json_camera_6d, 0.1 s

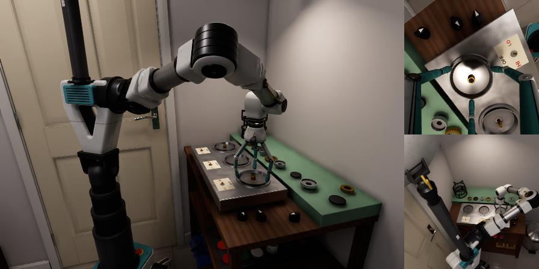R 207 159 912, 3 95 32, -67 -22 71, 112, tips 0 -63 199, 54 31 200, -54 31 200. Base. Camera 1335, -3 -95 -32
{"arm": {"position": [0.207, 0.159, 0.912], "rotation": [-0.738, 0.237, -0.632, -0.674, -0.220, 0.705], "gripper": 0.112, "thumb": [0.000, -0.063, 0.199], "index": [0.054, 0.031, 0.200], "middle": [-0.054, 0.031, 0.200]}, "base": [0.000, 0.000, 0.000]}

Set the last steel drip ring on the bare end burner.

{"arm": {"position": [0.207, 0.144, 0.908], "rotation": [-0.738, 0.236, -0.632, -0.674, -0.219, 0.705], "gripper": 0.116, "thumb": [0.000, -0.065, 0.199], "index": [0.056, 0.033, 0.199], "middle": [-0.056, 0.033, 0.200]}, "base": [0.000, 0.000, 0.000]}
